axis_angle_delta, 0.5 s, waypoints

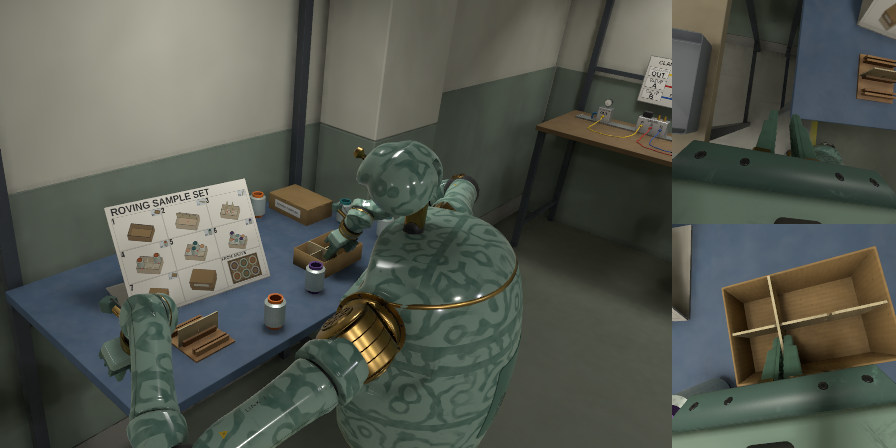R 455 -524 46, 49 -11 -87, -24 -97 -1, 2. L 490 298 168, 47 -17 -87, -34 -94 0, 18. Base. Camera -183 949 937, 35 -83 -44, -90 -43 9

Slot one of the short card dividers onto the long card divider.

right position: -0.1 0.1 -0.4; rotation: -0.11 0.28 0.96 0.1; gripper: 0.0
left position: 0.0 0.0 0.0
base: 0.0 0.0 0.0
